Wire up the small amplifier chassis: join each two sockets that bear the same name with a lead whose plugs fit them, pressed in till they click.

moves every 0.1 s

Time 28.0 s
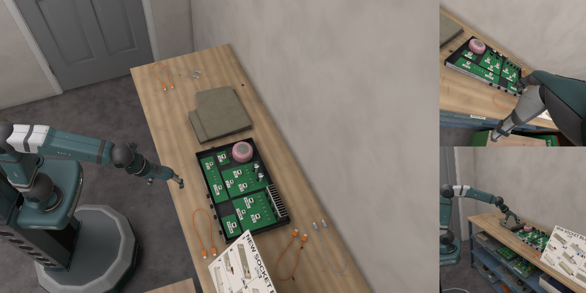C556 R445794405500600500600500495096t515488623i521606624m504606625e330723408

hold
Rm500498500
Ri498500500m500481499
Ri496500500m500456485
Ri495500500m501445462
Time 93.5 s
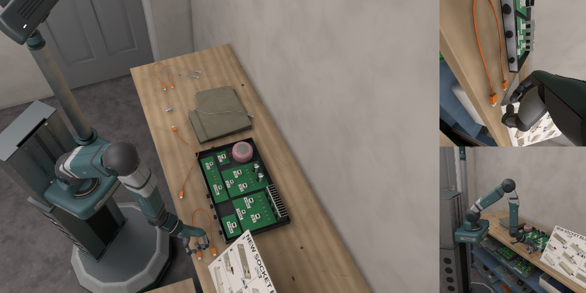C556 R477838353523572435594500533004t517529606i519552607m507543574e426710381

Rt500503501
Rt499502502
Rt499498501i498512501
Rt499489500i497519500
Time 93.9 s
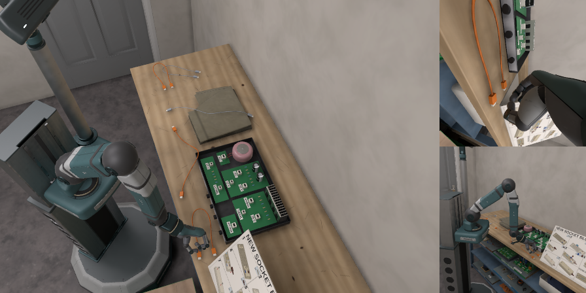C556 R477838353523572435594500533000t517535607i519553608m507543575e426710381

hold
Rt500492500i499509500
hold
hold
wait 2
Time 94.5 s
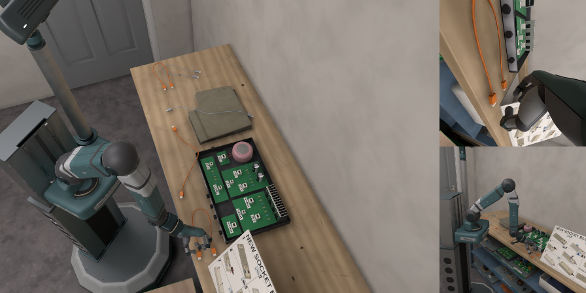C556 R477838353523572435594500533017t517524607i517569608m507543575e426710381

R499501500
R499505500
R499509500
R499513500
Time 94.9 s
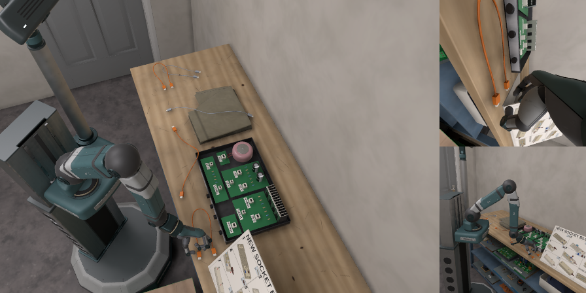C556 R477841353523572435594500533017t517524607i517569608m507543575e428712380

R499515500
R499516500
R499516500
R500513500
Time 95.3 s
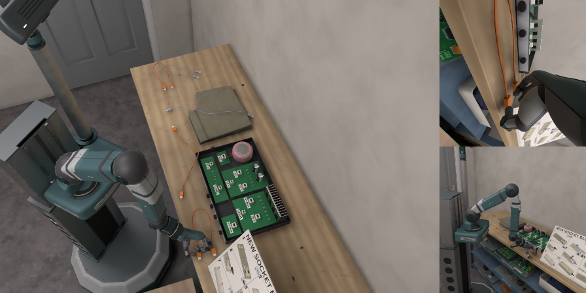C556 R476848353523572435594500533017t517524607i517569608m507543575e432718378

R500510500
R499506501
hold
R500501500
hold
Rt501505500i500495500
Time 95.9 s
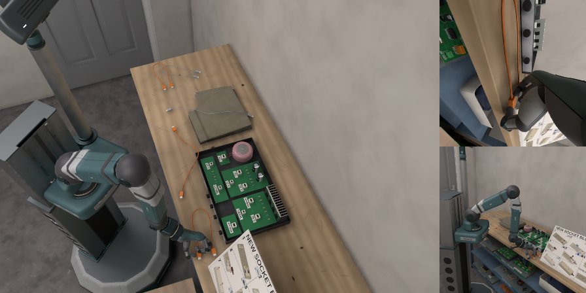C556 R476850353523572435594500533017t517524606i517569607m507543575e434721377

hold
R500502500
Ri501495500
Rt501502500
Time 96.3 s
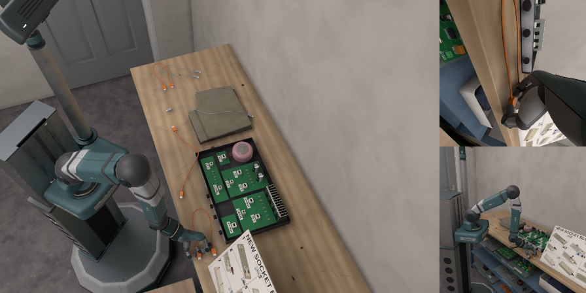C556 R476850353523572435594500533011t517529606i517565608m507543575e434721377

Ri501495500
Rt501503500i501495500
Rt500503500
Rt500504500i500495500
